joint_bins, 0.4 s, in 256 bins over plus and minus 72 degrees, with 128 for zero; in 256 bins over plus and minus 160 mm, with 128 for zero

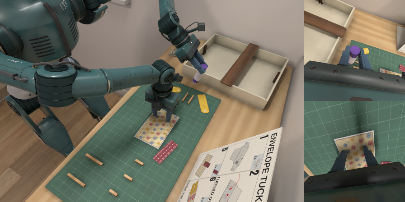R joints 94 -4 -111 66 -79 71 -23, 491 74 30, 3 1 -100, 100 2 3, 46. L joints 109 59 -118 117 -133 59 -100, 549 275 144, 72 7 -69, 11 -99 1, 23. Torso joints 336. Base. Camera 727 -378 665, -36 57 -74, 85 53 0

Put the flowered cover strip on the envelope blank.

126 127 127 127 127 127 128 107 128 128 128 128 128 128 128 0 128 128 128 128
